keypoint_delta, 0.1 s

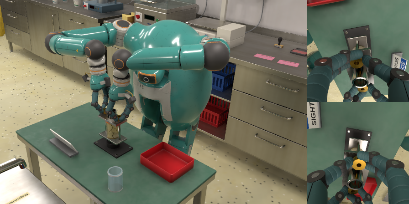R -173 606 1106, 10 99 -6, 50 0 86, 12, tips 0 -16 144, 12 7 144, -12 19 146. L -106 606 1044, -7 99 10, -83 0 -56, 7, tips 0 15 144, 12 0 140, -12 -19 146. Base. Camera 763, 1 46 89, 100 -3 0

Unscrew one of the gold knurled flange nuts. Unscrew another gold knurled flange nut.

R497500491521500521489500506t500501500i500505502m500497499 L509500510504500486476500491t500495498i500487506m500508498 B500500500
